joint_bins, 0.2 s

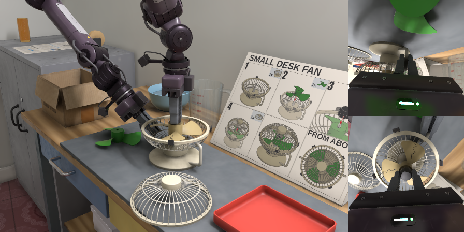R joints 108 -1 -138 78 -45 26 -148, 534 -28 136, 1 0 -100, 64 77 0, 29. L joints 74 45 -120 102 -3 -18 82, 513 71 62, 50 -50 -71, 70 71 -1, 8. Torso joints 767. Base. Camera 141 -818 483, 41 84 -36, 90 -44 0

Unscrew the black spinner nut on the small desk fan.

131 125 122 128 135 134 103 92 128 128 128 128 128 128 128 0 128 128 128 128
